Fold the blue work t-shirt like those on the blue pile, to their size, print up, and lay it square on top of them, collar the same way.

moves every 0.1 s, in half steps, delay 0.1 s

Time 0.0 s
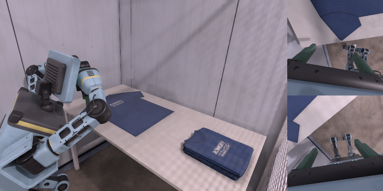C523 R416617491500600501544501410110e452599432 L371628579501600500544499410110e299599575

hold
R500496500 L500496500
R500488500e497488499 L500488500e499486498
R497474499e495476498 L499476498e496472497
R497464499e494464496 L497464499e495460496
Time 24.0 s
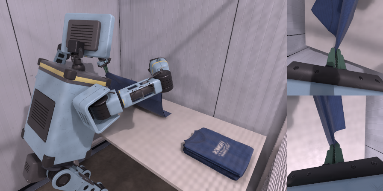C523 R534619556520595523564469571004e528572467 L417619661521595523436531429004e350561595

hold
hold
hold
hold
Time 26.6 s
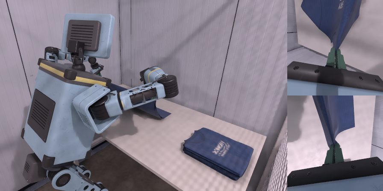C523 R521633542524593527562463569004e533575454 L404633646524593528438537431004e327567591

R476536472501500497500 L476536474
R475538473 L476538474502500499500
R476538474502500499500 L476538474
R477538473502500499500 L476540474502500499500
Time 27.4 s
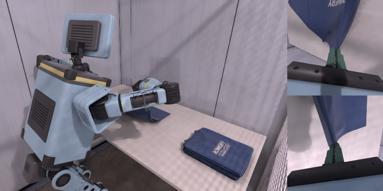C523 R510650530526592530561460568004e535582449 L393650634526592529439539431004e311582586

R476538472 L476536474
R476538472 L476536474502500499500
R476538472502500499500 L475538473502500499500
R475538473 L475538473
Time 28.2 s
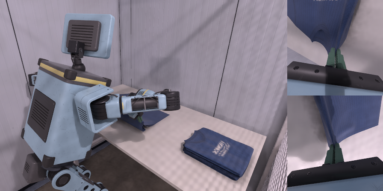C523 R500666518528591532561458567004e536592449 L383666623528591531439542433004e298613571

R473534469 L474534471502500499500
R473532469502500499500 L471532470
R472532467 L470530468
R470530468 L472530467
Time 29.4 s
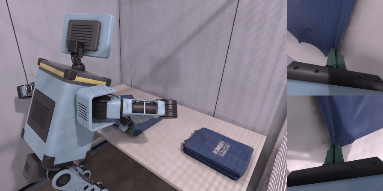C523 R487681504529590533560456567004e535605452 L370681609529590532439543433004e290627548

hold
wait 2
R500500500500500500518 L500500500500500500518
hold
hold
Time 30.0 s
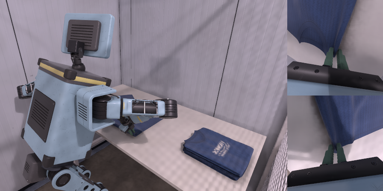C523 R487681504529590533560456567019e535605452 L370681609529590532439543433020e290627548

hold
R498494496498500501500 L498494496498500501500
R493482490492500506500 L492480488492500506500
R491476491489500510504 L488466486488500511503
R494484496 L490460489485500514500
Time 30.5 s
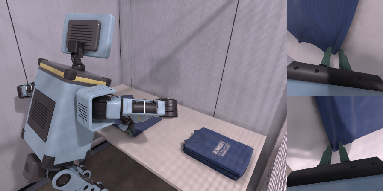C523 R486679503527591530561459568022e535604451 L369679608527591530439541432022e289626549

R497496499496500502500 L495466494489500513500
L498482496492500506500
R500500500 L499496498
hold
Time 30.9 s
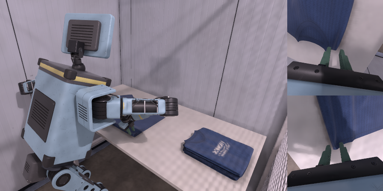C523 R485677503525593527562463569026e536602451 L368672606520595522436530429025e290621554

hold
hold
hold
R509486509499500503504 L508490512499500503504
R520472521496500505507 L521480523497500504508
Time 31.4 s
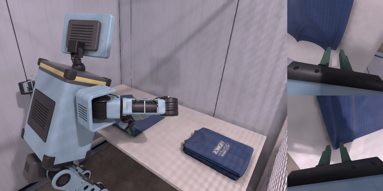C523 R486676503524593527562464569029e536601451 L368672607520596522436529429029e291620556

R533460535490500507500 L534472536494500505500
R540454543488500511504 L542468546490500507503
R545452549486500512500 L547466552489500510500
R546458550486500512504e496456506 L550470553489500510504
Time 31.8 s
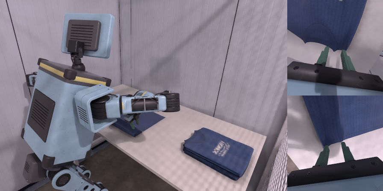C523 R493668510518596520564473572037e536593449 L375666615515597517435523428036e296611569

R548466554487500514500 L550476558491500509500
R552474557487500514500 L551482559491500509503e599384570
R554486558488502511500 L555492559490500507500
R555496559491500509504 L558500560490500507500
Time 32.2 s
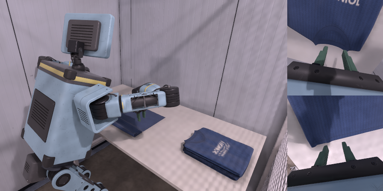C523 R503661522509599510566486574041e536586451 L386661627508599510434513426043e314583587

R555508559492500506500 L557506563494500505500
R554512562494500505500 L559512562496500505503
R552520561495500503500e485514550 L555520559496500505500
R553524560496500502503e484516551 L553524560496500505500
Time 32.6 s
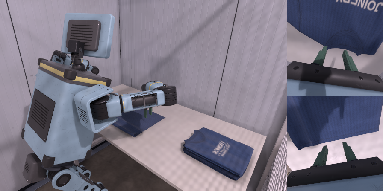C523 R515662535504600504567494574045e534589459 L399662640504600505433506426046e337575597

R553528558496500505500e480524553 L553530558496500505500
R552532557496500505500e476530555 L551532555497500504500
R543538550e476532553 L543538545499500503500
R534540539498500501500 L532542535498500501500
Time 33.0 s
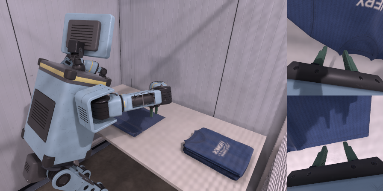C523 R526669548500600501567499574048e529593471 L410669652501600501433502425046e358581602

R525532527 L521534528498500501500
R516524519 L514524518
R509514509 L506512508
hold
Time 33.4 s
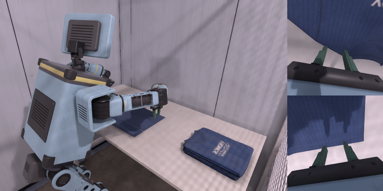C523 R530675553500600500567500574048e525599478 L415675657500600500433500426046e369590602

L498500501
hold
R500504500 L500504500
R499520498 L500520500
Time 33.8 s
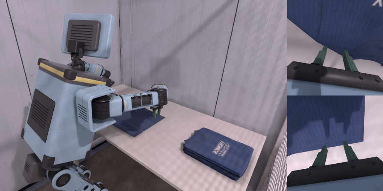C523 R531675553500600500567500574048e525600479 L415675657500600500433500426046e370590602

R499536498 L502536499
R499540498 L502540499
R500534500 L500534500
R500524500 L500524500
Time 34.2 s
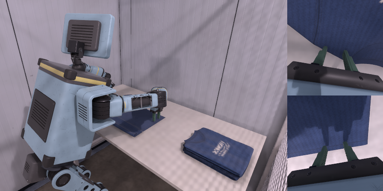C523 R531682553500600500567500574048e524603479 L415682657500600500433500425046e371594602

R500518500 L500516500
R500510500 L500510500
R500508500 L499510498
hold
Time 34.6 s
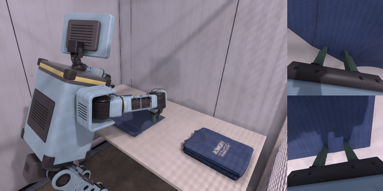C523 R530685553500600501567499574048e523606480 L415685657500600501433501426046e372597602

hold
R496508497498500501496 L498510496498500501497
R495508494498500501490 L495510494498500501492
R495508494 L494510492
R495508494500500500497 L494510492500500500497
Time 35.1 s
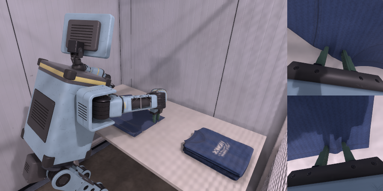C523 R530685553500600500567500574038e524606479 L415685657500600500433501426038e372597602

L493510495
R495508496498500501497 L493510495499500503496
R495508496 L493510495
R495508494498500501495 L494510496500500500496
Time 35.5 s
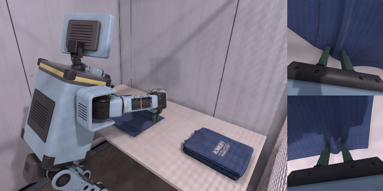C523 R529685552500600501567499574032e524605479 L414685656500600501433501425031e370596602

Re501494497 L493510495
R497508495500500500497 L493510495498500501496
R496508493 L493510495499500503500
R496508493498500501495 L493510495499500503496
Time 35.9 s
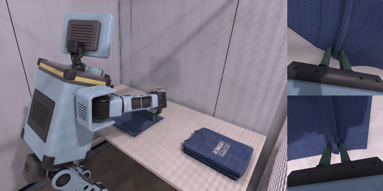C523 R529685551500600501567499574024e525604478 L413685655501600501433501425023e369595602

R496508493
R495508496498500501496 L493510495500500500496
R495508494
R495508494498500501496 L493510495498500501496
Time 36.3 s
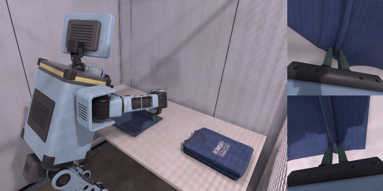C523 R528685550500600501567499574015e525604477 L413685654501600501433501425015e368594602

L493510495
R497508495498500501494 L493510495499500503494
R496508493498500501494 L493510495499500503494
R497508495 L494510496
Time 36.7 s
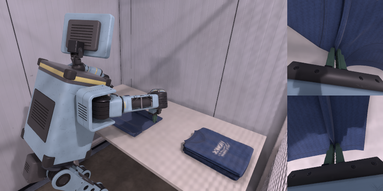C523 R527685550500600501567500574004e526604477 L412685653500600501433501425005e367593603

R497508495
hold
L495510496500500500490
hold
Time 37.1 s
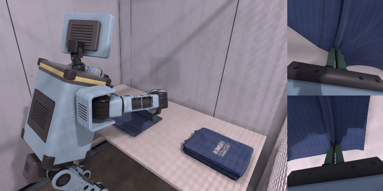C523 R527685549500600501567500574004e526604476 L412685653500600501433501425005e367593603

hold
hold
R497494495 L494496496
R495480491 L490482494
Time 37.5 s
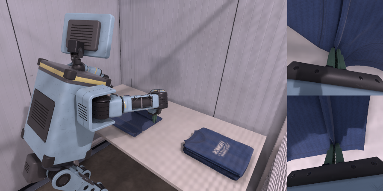C523 R527685549500600500567500574004e526604476 L412685653501600501433501425003e366593603

R495460491 L490460494
R495446489 L489446492
R492442488 L488442490
R489446488500500500500e511462481 L488444490
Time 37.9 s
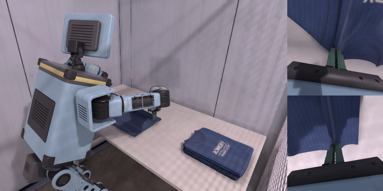C523 R526676547500600500567500574004e528600473 L409676651500600501433501425003e362587603

R489446488 L490444489
R489444488 L487446489
R489444488 L488446486
R487446484 L486446485
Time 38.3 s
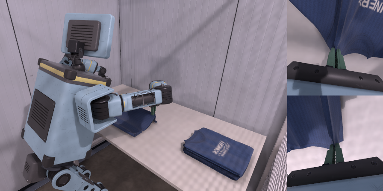C523 R523662544500600501567499574004e530591468 L407662648501600501433501425003e353578601

R484448481 L485446483
R484448481 L482448482
R480450479e504470482 L480450479
R479452477e503466480 L479452477
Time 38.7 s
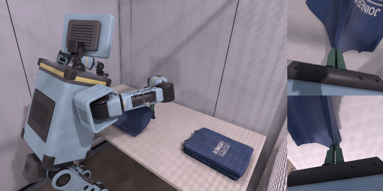C523 R520652540500600501567500574004e532586465 L403652645501600501434501425003e348573599

R477454473 L477454473
R475456473 L475454473
R474458471 L474458471
R473458469 L474460471
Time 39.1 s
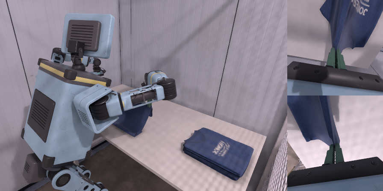C523 R515642535500600500567500574004e532580460 L398642639501600501434501425003e338569596

R471462470 L472462467
R470464468 L469462466
R468466465e502478474 L467466465
R467468463e501476475 L467468465e455500478
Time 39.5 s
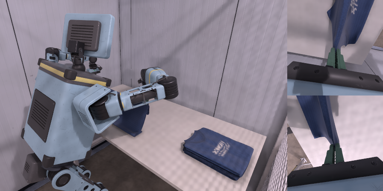C523 R508634528500600500567500574004e533576455 L392634632501600501433501425003e328568592

R465472462 L466472464e455506478
R465474462 L466472461501500502500e453516479
R464478460 L464478460
R464478460 L464478460
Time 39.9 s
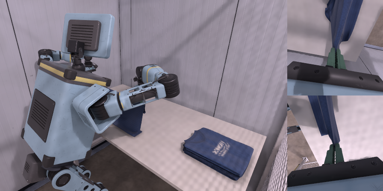C523 R501628519500600500567500575004e533572450 L385628624500600501433501425003e318570587

R464480460 L463482458
R464480460 L464480460
R463482458 L464482460
R463484458e498484479 L464484460
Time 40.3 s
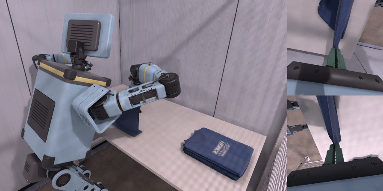C523 R493624511500600500567500574004e533569445 L377624615500600501433501425003e309580583

R467486463e497484481 L465486462
R470488468e499488485 L469488466
R478490475500500500500 L476490476
R485494483 L486494485
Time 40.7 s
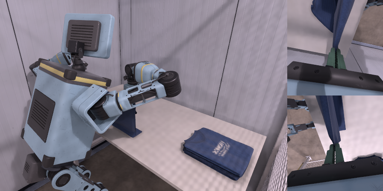C523 R486621503500600500567500575004e533566441 L370621607500600501433501426003e303593580

R494498492 L492498493
hold
L500500500
R500500500
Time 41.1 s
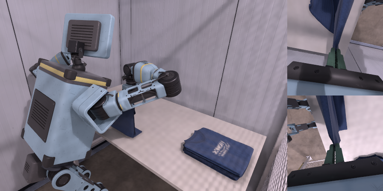C523 R485621501500600500567499574004e532566440 L368621606500600500433500426003e303597579

hold
hold
hold
hold
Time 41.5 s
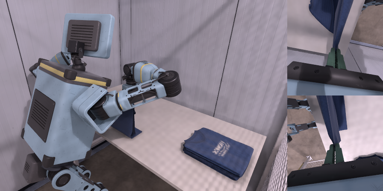C523 R485621501500600500567500574004e532566440 L369621606500600500433500426003e303597579

hold
hold
hold
hold
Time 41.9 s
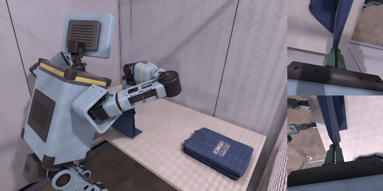C523 R485621501500600500567500574004e532566440 L369621606500600500433500426003e303597579

hold
hold
hold
hold
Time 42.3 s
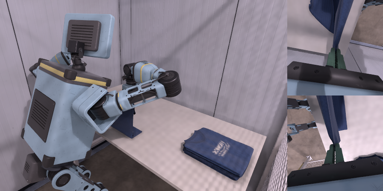C523 R485621501500600500567500574004e532566440 L369621606500600500433500426003e303597579

hold
hold
hold
hold
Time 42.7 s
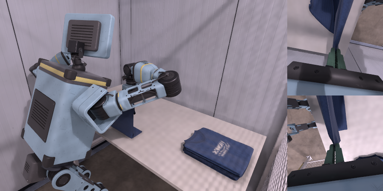C523 R485621501500600500567500574004e532566440 L369621606500600500433500426003e303597579

hold
hold
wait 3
R506502508 L506502508
R515506517 L515506517
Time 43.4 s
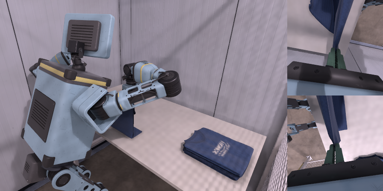C523 R485621502500600500567500574004e532566440 L369621606500600500433500426003e303597579

R524512526 L525512527
R530516532 L530516532
R531520534 L531520534
R530524532 L528524533
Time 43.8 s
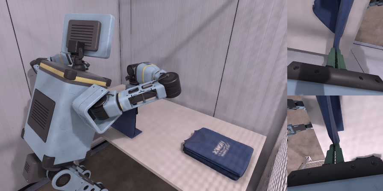C523 R490623507500600500567500574004e533568443 L374624612499600500433500426003e305587581

R527530531e502508513 L527528531
R525532527e502510513 L526530529
R524534526 L525534527
R524536526 L524536526
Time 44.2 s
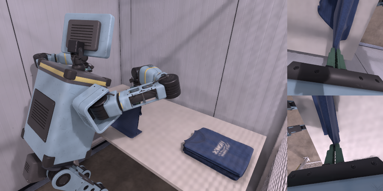C523 R496630514500600500567500574004e533571446 L380630618500600500433500425003e310577584

R524536526 L522536525
R524536526 L523536527
R522536525 L523536527
R523536527 L524536526
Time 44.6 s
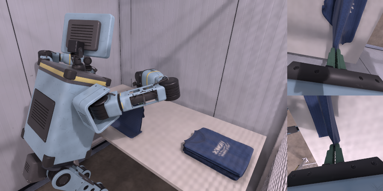C523 R501638520500600500567500574004e534576449 L385638624500600500433500425003e317572587

R524536526 L524536526
R524536526 L522536525
R524536524e497510517 L522536525
R522536525e497510520 L522536525
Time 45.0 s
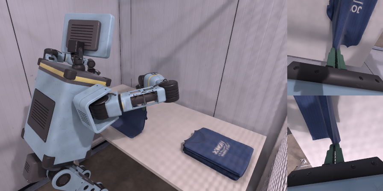C523 R506646525500600500567500574004e534580453 L390646629500600501433500425003e325570591

R522536525 L522536525
R521538523 L522538525
R523538522 L522538525
R524538524 L522538525
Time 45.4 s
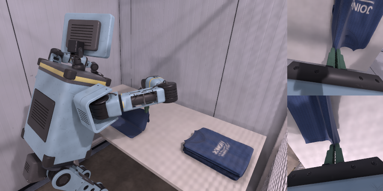C523 R511654530500600500567500574004e534583457 L395654635499600501433500425003e334570595

R522538525 L522538525
R522538525 L522538525
R521538523 L521538523
R521538523 L521538523
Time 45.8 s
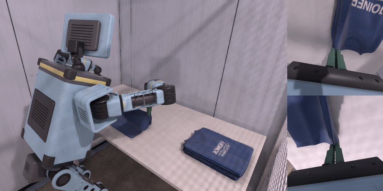C523 R516662536500600500567500574004e533589462 L399662640500600501433500425003e343573598

R523538522500500500500 L521538523500500500500
R521538523 L521538523
R522536525 L522538525
R522536525e489518526 L523538527
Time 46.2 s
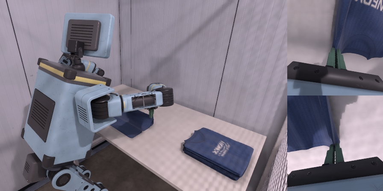C523 R520670541500600500567500574004e531594466 L404670645499600500433500425003e351578601

R524536526e488516529 L523536527
R524534526 L523534527
R524530524 L522530525
R520524521 L520524521
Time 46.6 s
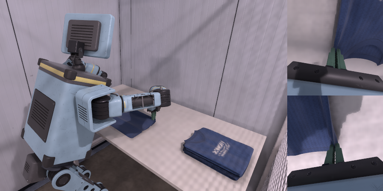C523 R525678546500600500567500574004e529598472 L409678651500600500433500425004e361585602

R514520515 L514520515
R510514511 L511514512
R505506506
L501502502
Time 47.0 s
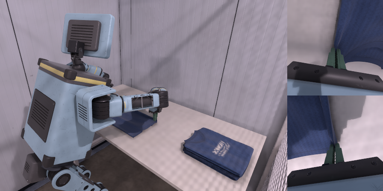C523 R528681549500600500567500574004e526602476 L412681654500600501433500425004e367591603

hold
R500500500
hold
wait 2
R505498504500500500518 L503498505500500500518
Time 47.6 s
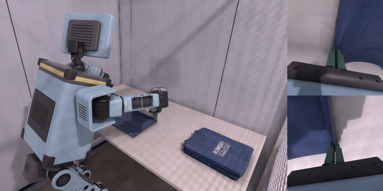C523 R528681550500600500567500574004e526602476 L412681654500600501433500425004e367591603

R508494507500500500521 L507494510500500500521
R506476508 L509476509
R503454505500502500508 L505456504500500500508
R493432499500508500500 L497430495500496500500
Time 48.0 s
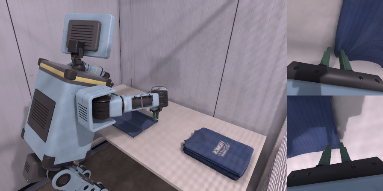C523 R529678551500600500567500574031e526601477 L413678656500600501433500425031e368591602

R482424491500516500508e510450488 L489418483500490500508
R467428488500524500500e510450484 L481414467500486500500
R452444482500528500500 L473426456500484500500
R446466483500530500500 L471442452500482500500
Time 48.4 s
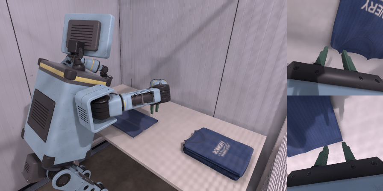C523 R523662548500600501578500562040e528591473 L409659649500600501440501420040e357576601

R448482486500534500504 L472454454498480501504
R448492486498536501500 L474464453498480501500
R446494487500536500500 L475466452500480500500
R443492489500536500500 L475466452500480500500
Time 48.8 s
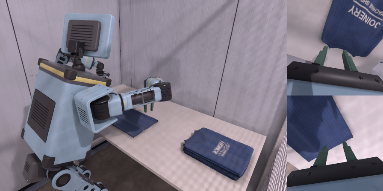C523 R513659546500600500590500543044e529588471 L404652640500600501451501413044e348570598

R441494490500536500505e494484510 L474468450498480501505
R440494493500536500500 L474470450498480501500
R438496494500536500500 L474472450500480500500
R435496495500536500500 L475474447500480500500
